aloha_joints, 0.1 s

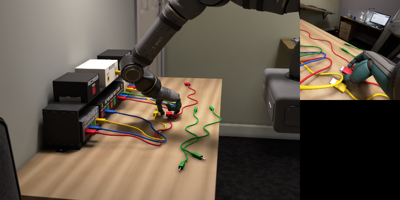R joints 15 73 4 68 141 -76 13, 442 -213 772, 6 -47 -88, -99 -12 -1, 15, tips 14 20 104, 13 59 105, 5 36 62. Torso joints 580. Base. Camera 283 1009 1165, 17 -95 -28, -98 -17 -1
[0.256, 1.268, 0.074, 1.179, 2.456, -1.333, 0.222, 0.19, 0.014, 0.020, 0.104, 0.013, 0.059, 0.105, 0.005, 0.036, 0.062, 0.580, 0.000, 0.000, 0.000]

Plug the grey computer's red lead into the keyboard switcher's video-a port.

[0.173, 1.299, 0.030, 1.186, 2.418, -1.345, 0.364, 0.20, 0.013, 0.019, 0.104, 0.012, 0.059, 0.105, 0.005, 0.036, 0.062, 0.580, 0.000, 0.000, 0.000]
